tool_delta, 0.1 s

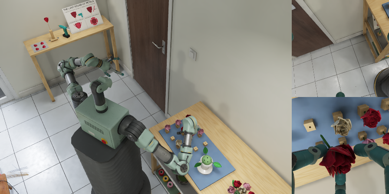R 277 1520 1021, 19 93 31, 19 -35 92, 45, tips 0 -30 146, 27 15 146, -26 15 147. L -260 1216 1379, 63 69 36, 60 -13 -79, 142, tips 0 82 147, 71 -41 147, -71 -41 147. Base. Camera 1708, -3 74 67, 100 4 0

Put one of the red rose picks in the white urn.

R440473476526494498497t500501500i499499500m501500500 L500500500500500500500 B500500500
